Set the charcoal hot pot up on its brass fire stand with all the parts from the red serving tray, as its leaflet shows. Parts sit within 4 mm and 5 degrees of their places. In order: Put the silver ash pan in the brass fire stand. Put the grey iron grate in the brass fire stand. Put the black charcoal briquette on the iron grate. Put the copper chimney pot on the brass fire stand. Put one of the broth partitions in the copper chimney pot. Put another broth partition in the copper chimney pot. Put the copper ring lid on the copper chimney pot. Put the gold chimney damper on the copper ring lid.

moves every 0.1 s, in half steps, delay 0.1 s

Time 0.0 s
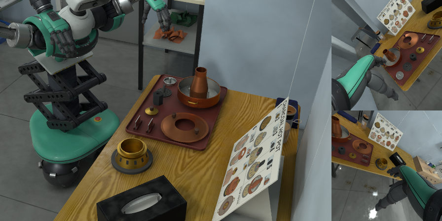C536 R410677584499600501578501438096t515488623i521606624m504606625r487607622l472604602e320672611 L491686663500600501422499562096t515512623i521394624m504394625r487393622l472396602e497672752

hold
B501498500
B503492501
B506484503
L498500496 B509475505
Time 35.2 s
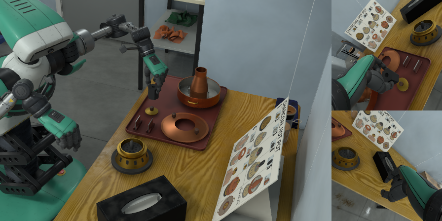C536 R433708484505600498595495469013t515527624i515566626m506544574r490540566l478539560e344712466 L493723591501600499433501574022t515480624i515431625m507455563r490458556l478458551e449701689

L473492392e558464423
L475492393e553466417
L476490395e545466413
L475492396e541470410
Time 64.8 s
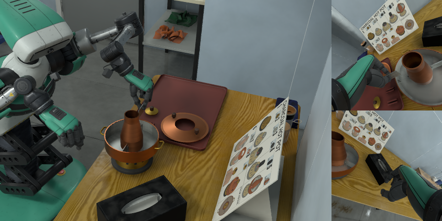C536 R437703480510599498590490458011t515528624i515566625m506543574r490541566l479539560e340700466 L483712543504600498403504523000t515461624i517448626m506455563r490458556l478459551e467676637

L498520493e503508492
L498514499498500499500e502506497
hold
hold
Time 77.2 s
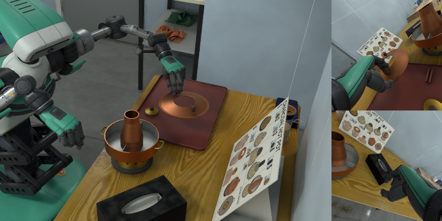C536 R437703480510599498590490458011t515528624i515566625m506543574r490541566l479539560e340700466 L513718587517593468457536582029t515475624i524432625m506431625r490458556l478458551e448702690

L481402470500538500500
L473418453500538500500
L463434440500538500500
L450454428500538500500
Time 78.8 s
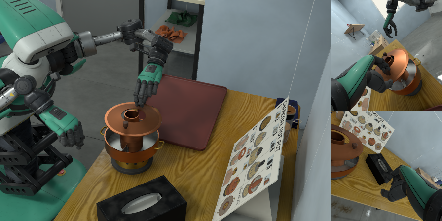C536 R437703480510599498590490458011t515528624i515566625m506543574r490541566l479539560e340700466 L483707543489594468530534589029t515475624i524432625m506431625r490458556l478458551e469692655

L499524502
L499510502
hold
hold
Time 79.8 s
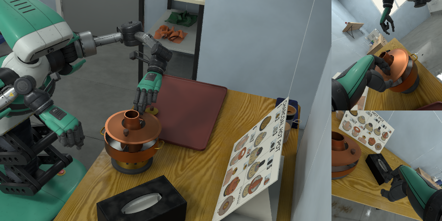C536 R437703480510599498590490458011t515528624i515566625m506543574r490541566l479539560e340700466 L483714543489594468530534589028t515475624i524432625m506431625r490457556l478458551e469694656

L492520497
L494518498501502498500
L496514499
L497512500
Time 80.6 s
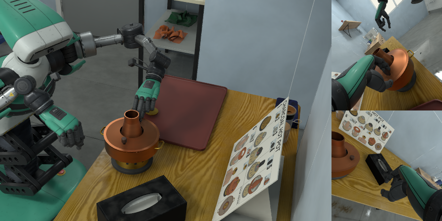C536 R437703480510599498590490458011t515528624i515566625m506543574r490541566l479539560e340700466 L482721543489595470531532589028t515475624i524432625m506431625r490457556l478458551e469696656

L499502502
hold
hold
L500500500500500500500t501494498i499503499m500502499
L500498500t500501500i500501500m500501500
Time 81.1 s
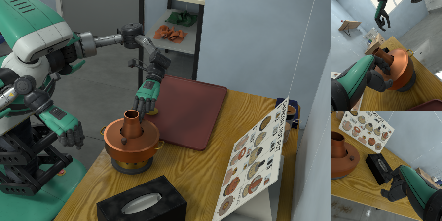C536 R437703480510599498590490458011t515528624i515566625m506543574r490541566l479539560e340700466 L482722543490595470531532589028t515475624i524432625m506431625r490457556l478458551e469696656

Li500499500m500499500
Lt500502500i500498500m500498500
Lt500503500i500497500m500497500
Li500497500m500497500
Lt500507500i500494500m500494500r500501504l501502502
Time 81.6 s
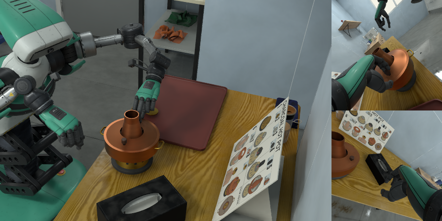C536 R437703480510599498590490458011t515528624i515566625m506543574r490541566l479539560e340700466 L482721543490595470531532589034t515477624i524429625m506428625r490457556l478458551e469696656

Ll501502503
L499496502r500502507l501502506
L499474502i499498500r500501504e497482500
L499450504500498500500l500501503
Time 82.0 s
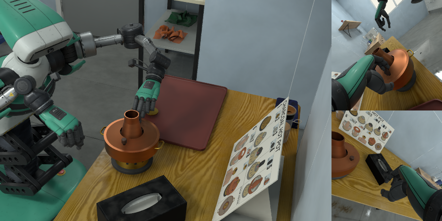C536 R437703480510599498590490458011t515528624i515566625m506543574r490541566l479539560e340700466 L482721543489595470531532589045t515483624i524423625m506423625r490459561l479461556e469696656

L503448525503490500500r500500502l500500502
L508468552507478501500l500500502
L513488574512470501500r500500502
L516498584512466501500r500500502l500500501
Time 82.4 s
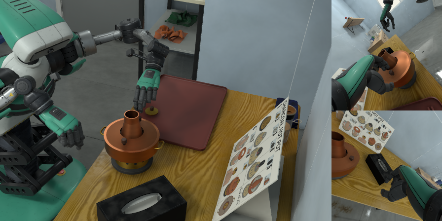C536 R437703480510599498590490458011t515528624i515566625m506543574r490541566l479539560e340700466 L483713547492595471525530592046t515484624i523423625m506422625r490459564l479461558e467692660

L514506585513464503500
L513510584513464503500
L511516583513466503500e457508561
L511524580513466503500e460512557
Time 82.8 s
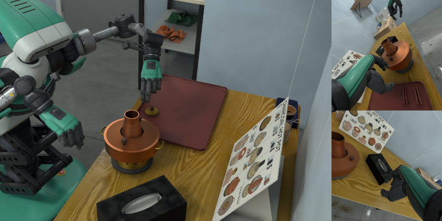C536 R437703480510599498590490458011t515528624i515566625m506543574r490541566l479539560e340700466 L486715566498598479498521598046t515484624i523423625m506422625r490459566l479461559e460693674

L512532576513464503500e461518553
L510538571513464503500
L508546570513466503500
L508554567513466503500
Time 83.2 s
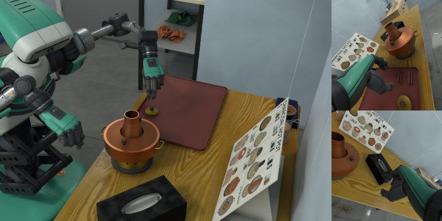C536 R437703480510599498590490458011t515528624i515566625m506543574r490541566l479539560e340700466 L489721580500599486476513596046t515484624i523423625m506422625r490459566l479461559e452697685

L509558563513464503500
L508558557513466503500
L505556542512476501500
L501552524
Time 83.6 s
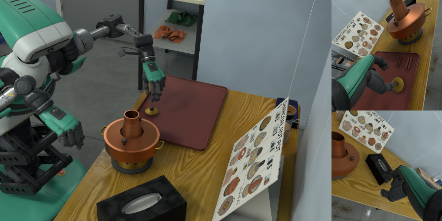C536 R437703480510599498590490458011t515528624i515566625m506543574r490541566l479539560e340700466 L491733595501600496451504587046t515484624i523423625m506422625r490459566l479461559e445702693

L500536510
L499522504500500500500
hold
L498502499
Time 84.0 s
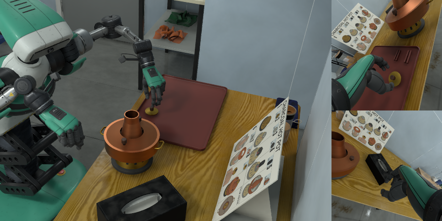C536 R437703480510599498590490458011t515528624i515566625m506543574r490541566l479539560e340700466 L491740597501600498449502586046t515484624i523423625m506422625r490459566l479461559e442704695

hold
hold
hold
L504512501t500495500i500505500m500505500
L507526501501500498500
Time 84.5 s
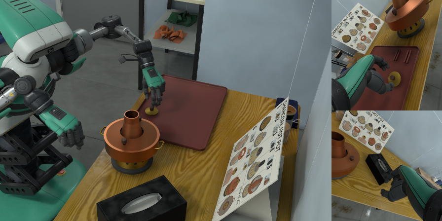C536 R437703480510599498590490458011t515528624i515566625m506543574r490541566l479539560e340700466 L491740597501600498449502586046t515484624i523423625m506422625r490459566l479461559e442704695

L507532501i500505500m500505500
L503526500t500497500i500505500m500505500
L500524500t500497500i500505500m500505500
L500524500t500497500i500505500m500505500
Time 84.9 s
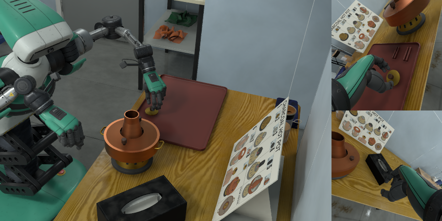C536 R437703480510599498590490458011t515528624i515566625m506543574r490541566l479539560e340700466 L492746597501600498449502586033t515478624i523430625m506430625r490459566l479461559e442705695

L500516500t500497500i500505500m500505500
Lt500497500i500505500m500505500
Lt500497500i500505500m500505500
Lt500496500i500505500m500505500
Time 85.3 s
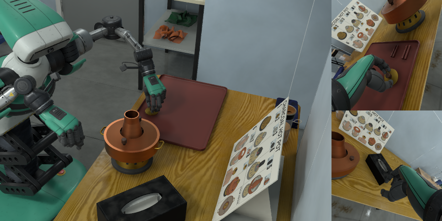C536 R437703480510599498590490458011t515528624i515566625m506543574r490541566l479539560e340700466 L492749597501600498449502586024t515475624i523436625m506436625r490459566l479461559e442705695

Lt500496500i500505500m500505500
Lt500496500i500505500m500505500
Lt500496500i500506500m500505500
Lt500496500i500506500m500505500
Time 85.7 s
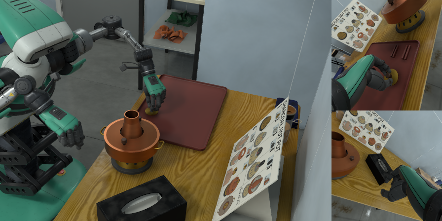C536 R437703480510599498590490458011t515528624i515566625m506543574r490541566l479539560e340700466 L492749597501600498449502586013t515470624i524442626m506442625r490459566l479461559e442705695

Lt500501500i500503500m500505500
Lt500496499i500502499m500501499
Lt501490497i499504498m500503498r500500498l500500498
Lt501485496i499505498m500504497r500500497l501500497
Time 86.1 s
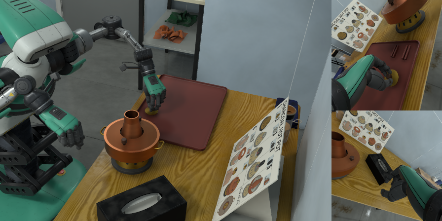C536 R437703480510599498590490458011t515528624i515566625m506543574r490541566l479539560e340700466 L492749597501600498449502586011t515471624i524445626m506444626r490459566l479461559e442705695

hold
Li498507497m500506497r500500497l501499497
Lr500500497
Ll500500498
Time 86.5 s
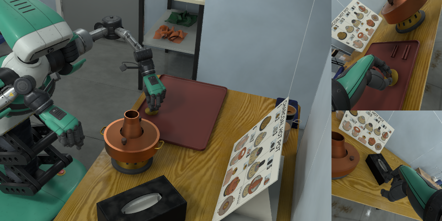C536 R437703480510599498590490458011t515528624i515566625m506543574r490541566l479539560e340700466 L492749597501600498449502586009t516468624i524444626m506444625r490460562l479461556e442705695

Lr500500497l500500498
L500482500
L498452499r500499497l500499498
L499422492
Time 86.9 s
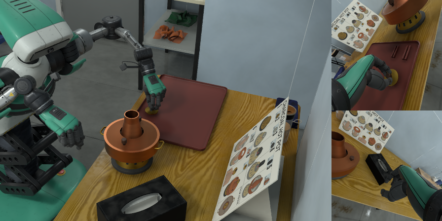C536 R437703480510599498590490458011t515528624i515566625m506543574r490541566l479539560e340700466 L492747597501600498449502586009t516468624i524445625m506444625r491460559l479460553e442705695

L496402479
L493394464i499507498r499499499l500499499
Re501500498 L489396446e543454458
L486404433e546442448
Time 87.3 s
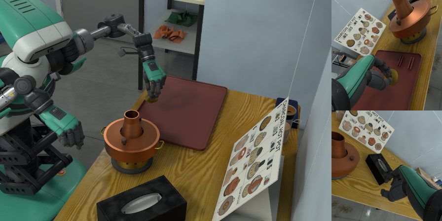C536 R437703480510599498590490458011t515528624i515566625m506543574r490541566l479539560e340700466 L491728592502600498449502586009t516468624i524445626m506444625r490458557l478459552e447701691

L486408428r500499499
L484410426
L484410426
L485414422
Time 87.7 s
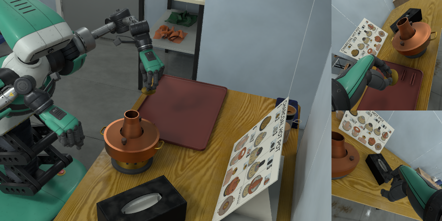C536 R437703480510599498590490458011t515528624i515566625m506543574r490541566l479539560e340700466 L488710577501600498449502586009t516468624i524445626m506444625r490457556l478458551e456690680

L483420415
L481432408e518438415
L478446401
L479462394
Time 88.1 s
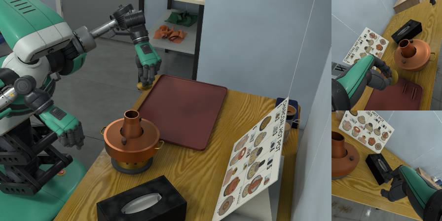C536 R437703480510599498590490458011t515528624i515566625m506543574r490541566l479539560e340700466 L485696562501600499449502586009t516468624i524445626m506444625r490457556l478458551e461678663

L477478390
L477490387e501466402
L475496386e495470399
L478504401498498496500e493480413
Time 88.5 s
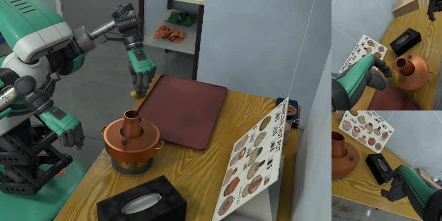C536 R437703480510599498590490458011t515528624i515566625m506543574r490541566l479539560e340700466 L480691538500600499449501586009t516468624i524445626m506444625r490457556l478458551e463670643

L484516426e495494435
L493520457e499502466
L498514483e501502486
L500506497
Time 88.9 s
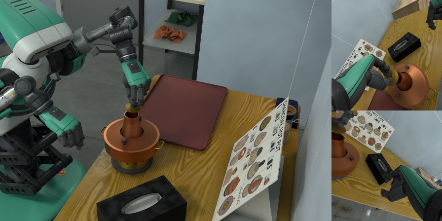C536 R437703480510599498590490458011t515528624i515566625m506543574r490541566l479539560e340700466 L477694524502600499448502586009t516468624i524445626m506444625r490457556l478458551e462667629

hold
hold
L500500500
hold
L499498502
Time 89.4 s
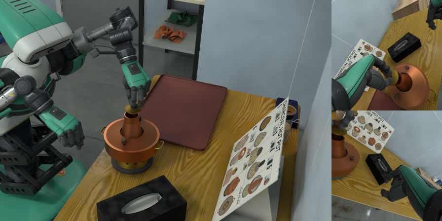C536 R437703480510599498590490458011t515528624i515566625m506543574r490541566l479539560e340700466 L477695524502600498448503585009t516468624i524445626m506444625r490457556l478458551e462668629

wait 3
L497504500499500502500
L494508501496500505500
L494512501496500505500t502487496i498507497
L494512501496500505500
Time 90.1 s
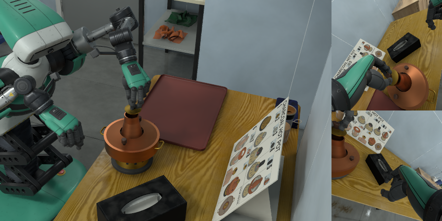C536 R437703480510599498590490458011t515528624i515566625m506543574r490541566l479539560e340700466 L477695524501600497448503585009t516468624i524445626m506444625r490457556l478458551e462668630

L496512502
L499510502
L499510502
L498510499
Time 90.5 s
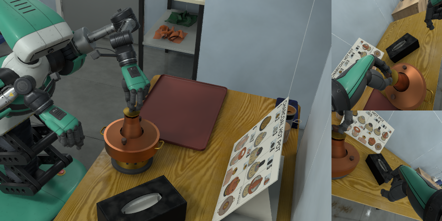C536 R437703480510599498590490458011t515528624i515566625m506543574r490541566l479539560e340700466 L476698524499600495448503585009t516468624i524444626m506444625r490457556l478458551e463670631

L497510500
L500510500
hold
hold
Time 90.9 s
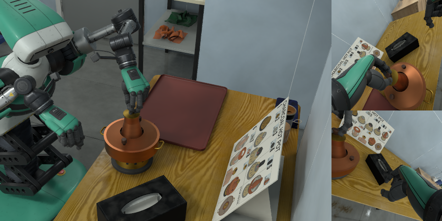C536 R437703480510599498590490458011t515528624i515566625m506543574r490541566l479539560e340700466 L476700524499600495448503585009t516468624i524444626m506444625r490457556l478458551e464670631

hold
Lt501491497i499506498m500504498
L499500502t500497499i500502499m500501499
L499498502t500501500i500499500m500499500
L499492502t500501500i500498500m500499500
L499472504t500502500i499498500m500498500
